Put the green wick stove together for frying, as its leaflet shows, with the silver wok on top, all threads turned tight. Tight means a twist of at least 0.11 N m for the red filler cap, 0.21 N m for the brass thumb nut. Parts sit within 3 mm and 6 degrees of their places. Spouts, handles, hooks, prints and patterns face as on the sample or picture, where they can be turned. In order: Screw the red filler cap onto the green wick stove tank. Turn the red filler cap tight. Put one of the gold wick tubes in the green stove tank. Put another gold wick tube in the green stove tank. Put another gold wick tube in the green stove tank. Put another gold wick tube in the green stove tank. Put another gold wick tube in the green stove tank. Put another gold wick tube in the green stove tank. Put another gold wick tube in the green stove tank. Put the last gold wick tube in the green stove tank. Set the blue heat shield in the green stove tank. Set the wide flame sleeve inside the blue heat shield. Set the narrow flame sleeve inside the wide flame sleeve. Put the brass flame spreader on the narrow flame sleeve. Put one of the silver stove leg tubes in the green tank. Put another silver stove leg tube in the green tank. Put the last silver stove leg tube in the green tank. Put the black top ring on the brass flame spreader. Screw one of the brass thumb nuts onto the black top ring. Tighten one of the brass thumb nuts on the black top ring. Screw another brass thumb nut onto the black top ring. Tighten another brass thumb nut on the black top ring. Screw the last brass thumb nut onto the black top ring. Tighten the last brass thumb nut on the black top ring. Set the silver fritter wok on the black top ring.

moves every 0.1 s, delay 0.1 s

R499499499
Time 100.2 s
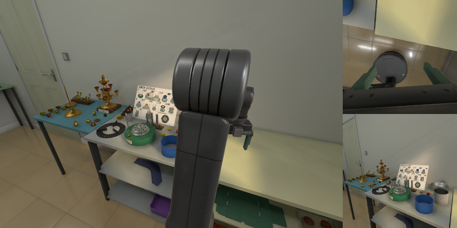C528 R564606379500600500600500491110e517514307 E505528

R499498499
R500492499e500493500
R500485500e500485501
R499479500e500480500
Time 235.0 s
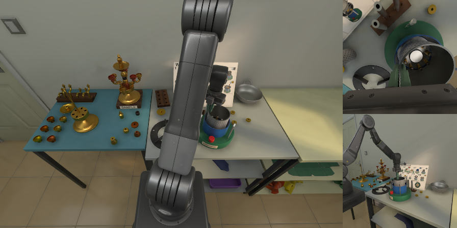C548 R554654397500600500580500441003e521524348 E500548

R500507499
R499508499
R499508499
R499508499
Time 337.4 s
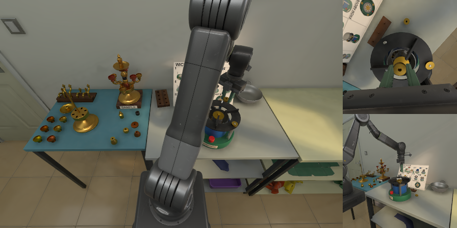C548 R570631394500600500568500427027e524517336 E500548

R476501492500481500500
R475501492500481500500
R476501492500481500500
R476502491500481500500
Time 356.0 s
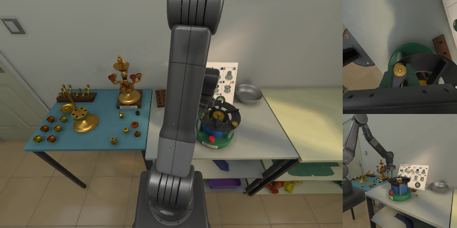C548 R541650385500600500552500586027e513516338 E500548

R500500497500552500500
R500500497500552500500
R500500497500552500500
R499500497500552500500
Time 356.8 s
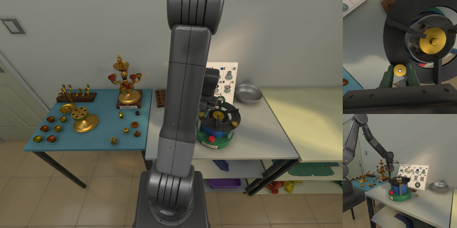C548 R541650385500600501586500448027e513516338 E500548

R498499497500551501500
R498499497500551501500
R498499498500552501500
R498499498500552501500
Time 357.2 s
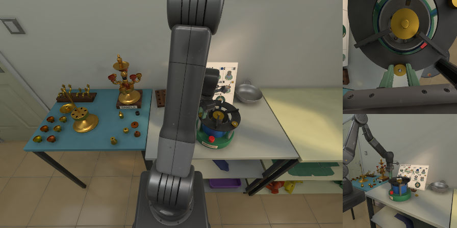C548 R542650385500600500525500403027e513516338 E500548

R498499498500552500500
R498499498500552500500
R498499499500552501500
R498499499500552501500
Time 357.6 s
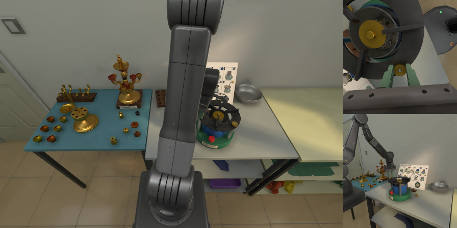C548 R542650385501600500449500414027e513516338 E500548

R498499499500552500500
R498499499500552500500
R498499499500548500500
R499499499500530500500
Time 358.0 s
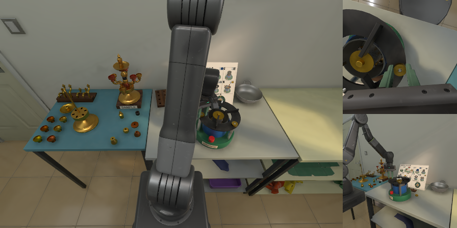C548 R541650385500600500403500476027e513516338 E500548

R499499499500511500500
hold
hold
R499499499500500500511
hold
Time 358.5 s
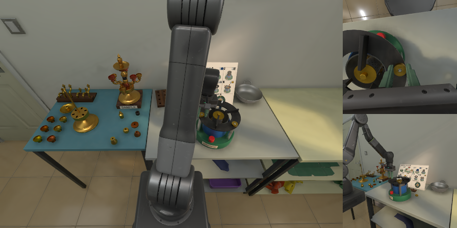C548 R541650385500600500400500503027e513516338 E500548

hold
hold
R500499500500496500500
R500499500500478500500
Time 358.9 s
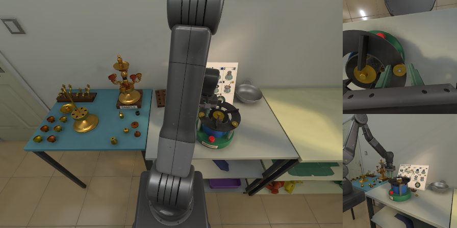C548 R541650385500600500400500502038e513516338 E500548

R499500499500459500500
R499500499500450500500
R500499499500448500500
R500499499500448500500
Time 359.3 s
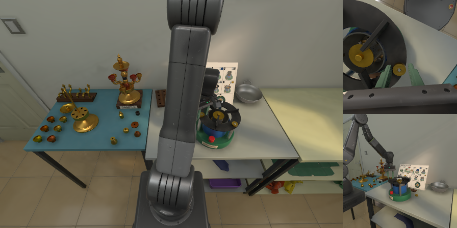C548 R541650385500600500417500444038e513516338 E500548

R500499499500448500500
R499499499500448500500
R499499499500448500500
R500500499500448500500
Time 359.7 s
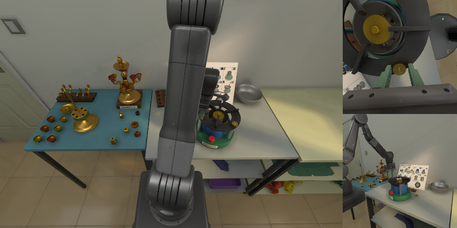C548 R541649385501600500481500402038e513516338 E500548

R500500499500448500500
R500500499500449500500
R499499499500449500500
R499499499500448500500
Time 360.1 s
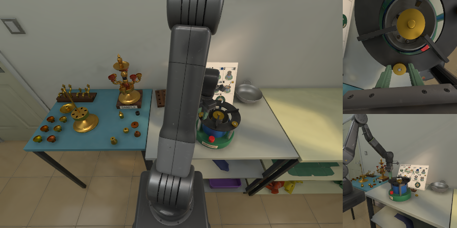C548 R541650385500600500555500417038e513516338 E500548

R500499499500448500500
R500500499500448500500
R500500499500448500500
R499499499500448500500
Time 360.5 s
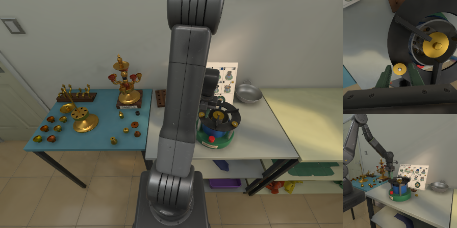C548 R541650385500600500598500481038e513516338 E500548

R499499499500448500500
R500499500500448500500
R500500500500449500500
R500500499500449500500
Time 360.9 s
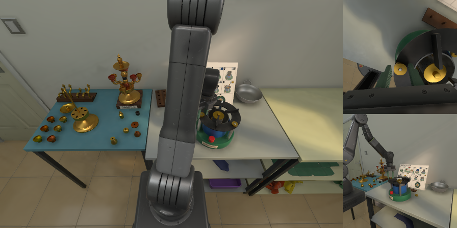C548 R541650385500600500583500556038e514516338 E500548

R499499499500448500500
R499499499500448500500
R500499499500448500500
R500499499500448500500
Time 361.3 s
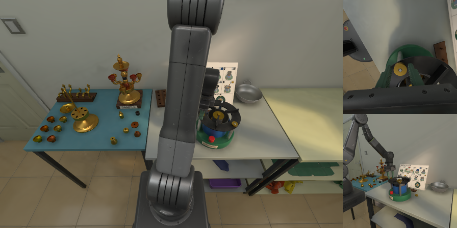C548 R541650385499600500520500598038e514516338 E500548

R500500499501448500500
R499500499501448500500
R499499499500452500500
R500499499500470500500
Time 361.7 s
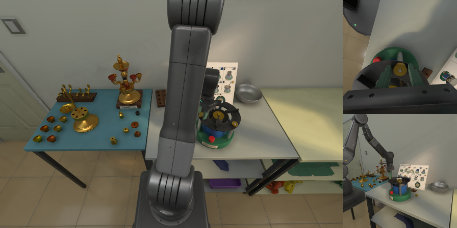C548 R541650385500600500445500583038e514516338 E500548

hold
hold
R499499499500500500496
hold
hold
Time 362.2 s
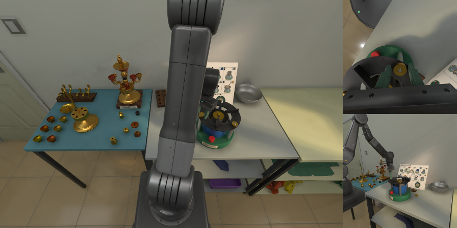C548 R541650385500600500431500572038e514516338 E500548

hold
R500500499500500500496
hold
R500499499500500500496
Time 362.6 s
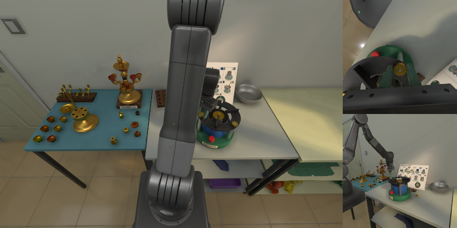C548 R541650385499600499431500572030e514516338 E500548

hold
R500499499501500499496
hold
R500499499500504500500
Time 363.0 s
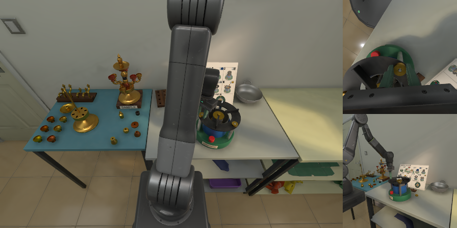C548 R541650385500600500431500572027e514516338 E500548

R500499499500522500500
R500499499500541500500
R500499499500549500500
R500499499500551500500
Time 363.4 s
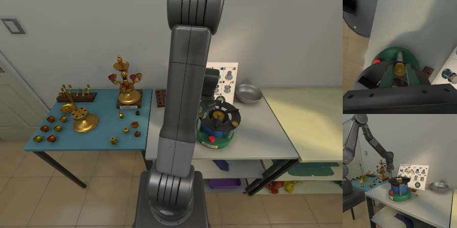C548 R541650385500600500466500594027e514516338 E500548

R500499498500551500500
R500499498500551500500
R500499498500551500500
R500499498500551500500
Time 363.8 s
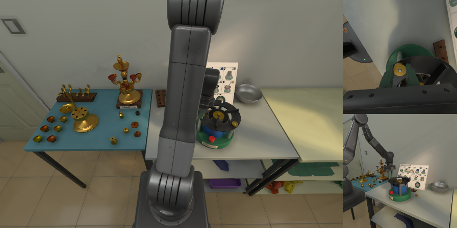C548 R541650385500600500541500591027e513516338 E500548

R500499498500551500500
R500499498500551500500
R500499497500552500500
R500499497500552500500
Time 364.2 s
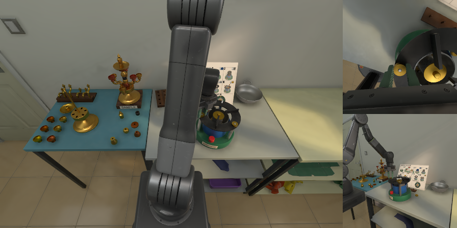C548 R541650385500600500593500536027e513516338 E500548

R499499497500551500500
R499499497500551500500
R499499497500551500500
R499499497500551500500
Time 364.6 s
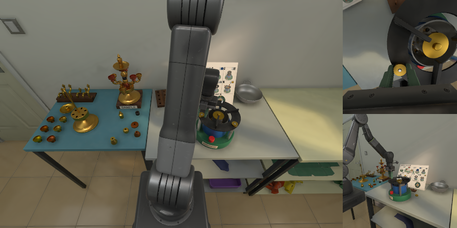C548 R541650385500600501592500461027e513516338 E500548

R499498497500551500500
R499498497500551500500
R498498498500551501500
R498498498500551501500
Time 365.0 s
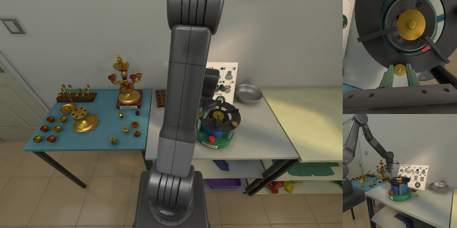C548 R542650385501600500538500408027e513516338 E500548

R498498498500552500500
R498498498500552500500
R498498498500551500500
R498498498500551500500
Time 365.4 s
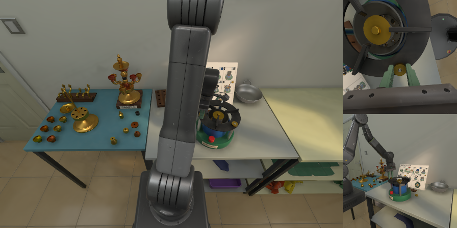C548 R541650385501600500462500407027e513516338 E500548

R498498499500551500500
R498498499500551500500
R498498499500551500500
R499498499501548500500
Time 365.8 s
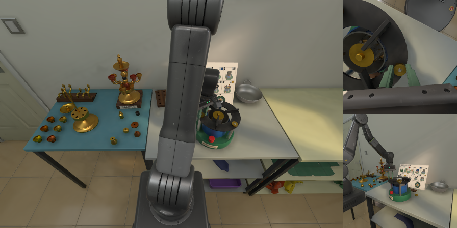C548 R541650385500600499409500459027e513516338 E500548

R499498498501531500500
R499499499500512500496
R499499499
R499499499500501500496
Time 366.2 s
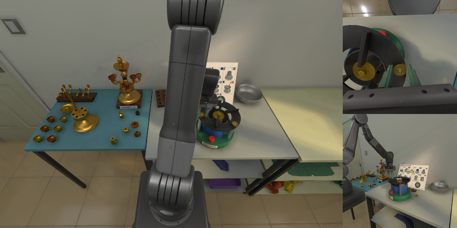C548 R541650385500600500400500494029e513516338 E500548

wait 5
R499499499500501500510
R499499499500501500509
hold
hold
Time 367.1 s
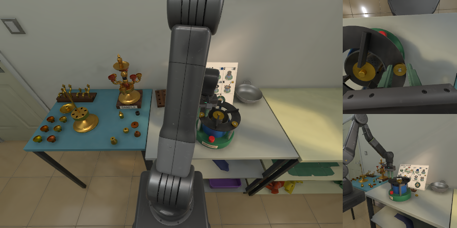C548 R541650385500600500400500495039e513516338 E500548

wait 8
R500500499
hold
hold
hold
R500492499
R500484499500499500508
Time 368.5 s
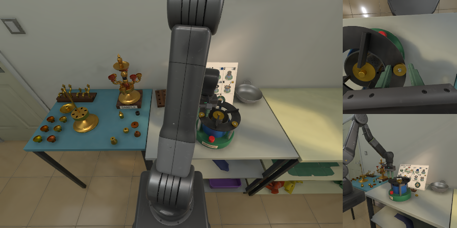C548 R541650385500600500400500495038e513516338 E500548

R500475499500497500500
R501469500500495500500
R504476501500489500500
R507487502500484500500
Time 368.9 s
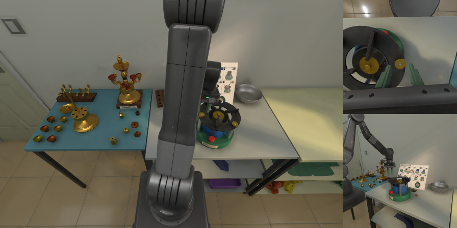C548 R542640385500600500400500491040e512512331 E500548

R509495504500482500500
R509498504500481500500
R509499504500481500500
R509500503500481500500
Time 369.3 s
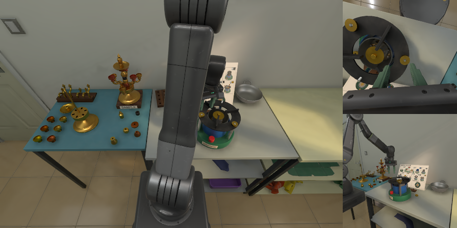C548 R545637387500600500406500465046e513512330 E500548

R509501503500481500500
R509500504500481500500
R509500504500481500500
R508501503500481500500
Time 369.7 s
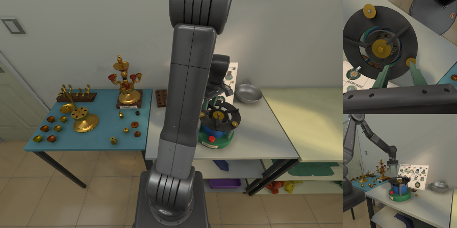C548 R550637389500600500420500440046e515513332 E500548

R508501503500481500500
R509501504500481500500
R509501504500481500500
R509501504501481500500
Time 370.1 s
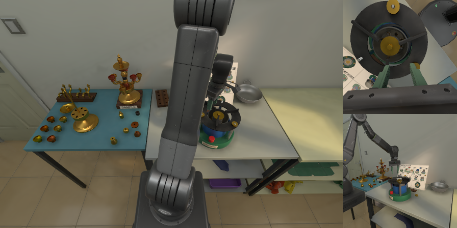C548 R554637390500600499441500419046e517515335 E500548

R509501503501481500500
R509501503500481500500
R508501503500481500500
R508501504500481500500
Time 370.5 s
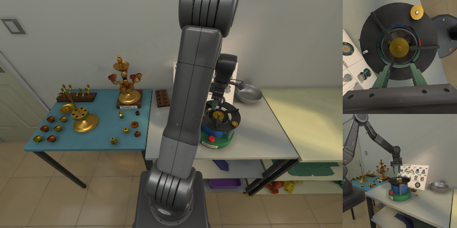C548 R558638392500600500467500406046e520516337 E500548

R509500503500481500500
R509500503500482499500
R508501503500482499500
R508501504500481500500
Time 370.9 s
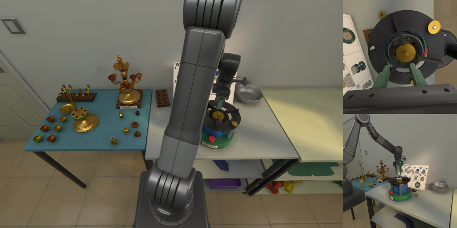C548 R562639394500600500495500400046e522518339 E500548

R509501504500481500500
R509501503500481500500
R508500503500481500500
R508500504500481500500
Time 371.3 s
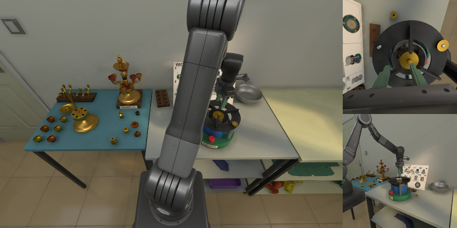C548 R566640396500600500524500403046e524520341 E500548

R509501504501481500500
R509501504501481500500
R508500503500481500500
R508501503500481500500
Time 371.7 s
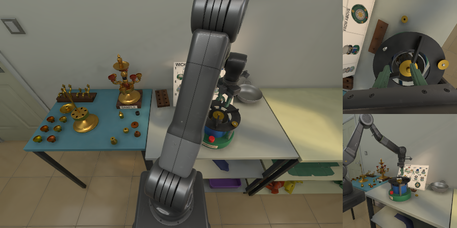C548 R570640398500600500551500414046e527521343 E500548

R509501503500481500500
R509500503500481500500
R508500503500481499500
R508501503500481499500
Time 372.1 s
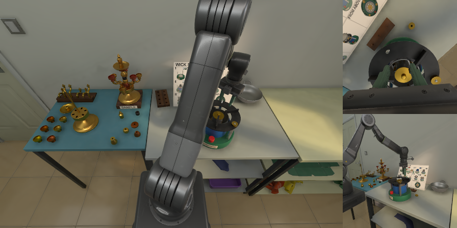C548 R574641400499600500574500433046e529523345 E500548

R508501504500481500500
R509500504501482500500
R508500503501482500500
R508500503500481500500
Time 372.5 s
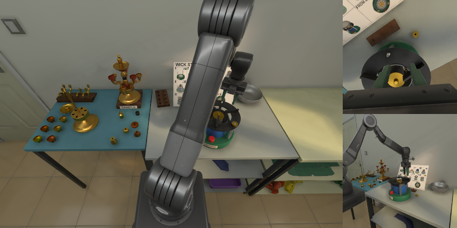C548 R578642402500600500590500456046e531525346 E500548

R508501503500481500500
R508501503500481500500
R509500503500481500500
R509501504500481499500
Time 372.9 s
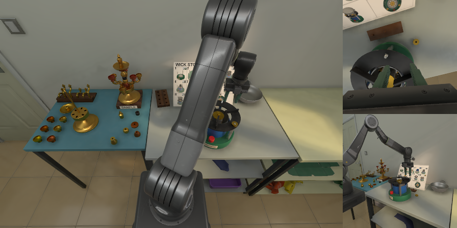C548 R582642404500600500599501484046e534527348 E500548

R508501504500481499500
R508500503500481500500
R508500503500481500500
R508501504500481500500
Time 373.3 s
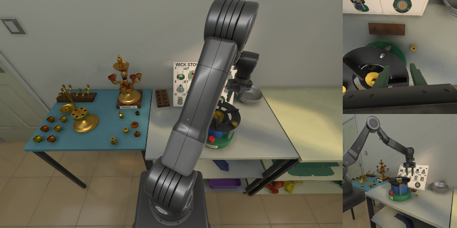C548 R586643406500600500599500513046e536530350 E500548

R508501504501481500500
R508500503501481500500
R508500503500481500500
R509501504500482500500
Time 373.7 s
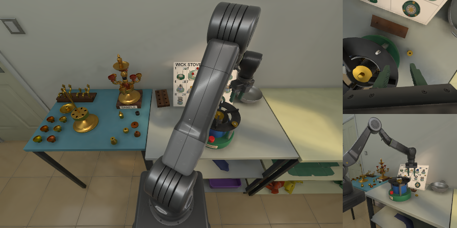C548 R590643408500600500591500542046e539532351 E500548

R509501504500482499500
R508501503500481499500
R507502503500481500500
R508502503500481500500
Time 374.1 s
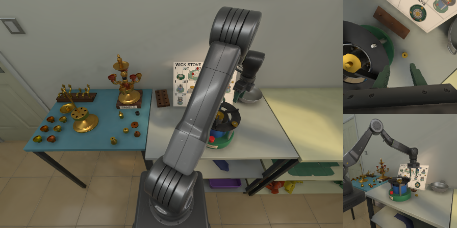C548 R594644410500600500575500566046e541535353 E500548

R508504502500481500500
R507505501501482500500
R503503500501489500500
hold
